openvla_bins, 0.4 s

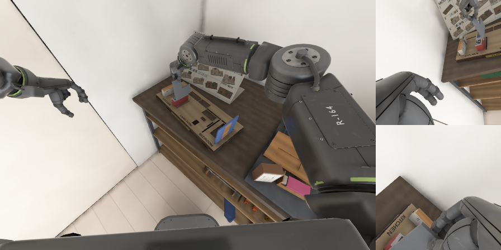R -47 -208 635, 3 53 85, -63 -64 43, 0, tips 13 33 104, 20 45 105, 5 45 105, -9 36 47, -18 35 43. L -330 -55 411, 0 62 79, -12 78 -61, 48, tips 12 -9 104, 20 -69 106, 5 -70 105, -8 -34 56, -18 -32 50. Base. Camera 584, 0 -61 -79

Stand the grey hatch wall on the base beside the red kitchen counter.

131 140 146 128 117 119 0 128 128 128 128 128 128 128 128 128 128 128 128 128 128 128 128 128 128 128 128 128 152 128 128 128 128 128 128 128 128 128 128 128 128 128 128 128 128 128 128
